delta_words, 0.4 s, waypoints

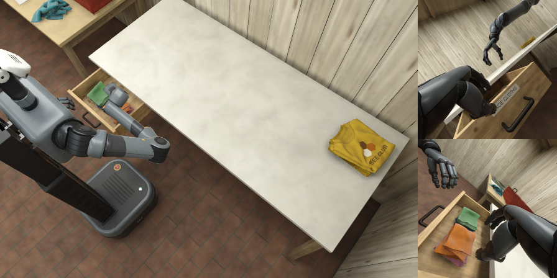R -559 1344 912, -8 97 22, -62 -22 75, 61, tips 17 8 123, 27 85 125, 6 86 125, -16 85 121. L -825 1419 889, 62 75 24, -70 67 -26, 32, tips 17 -22 123, 26 -70 125, 6 -71 125, -15 -71 121. Base. Camera 2230, -4 90 44, 100 4 0

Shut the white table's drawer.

R right 56 up 16 near 75 cw 9 tipleft 4 open 14t500491500i501508500m500509500r499510500 Lt500501500i500500500m500500500r500500500 B500500500
